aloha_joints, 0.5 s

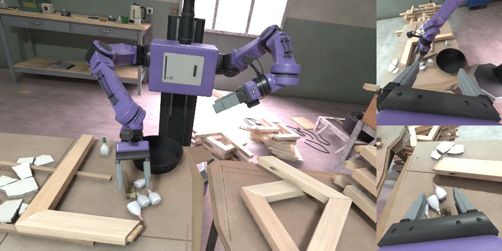R joints 101 21 57 66 75 37 32, 749 -123 77, 65 17 -74, 26 -97 0, 66. L joints 133 22 27 67 48 -87 92, 602 109 287, -5 -82 -57, -95 22 -24, 94. Torso joints 508. Camera 1249 -31 545, -88 7 -46, 2 99 11
[2.313, 0.389, 0.466, 1.172, 0.832, -1.513, 1.604, 1.00, 1.767, 0.373, 0.994, 1.150, 1.306, 0.654, 0.553, 0.70, 0.508]

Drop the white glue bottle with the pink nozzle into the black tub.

[2.314, 0.390, 0.465, 1.176, 0.831, -1.509, 1.602, 1.00, 1.646, 0.257, 1.039, 0.908, 1.413, 0.670, 0.388, 0.46, 0.508]
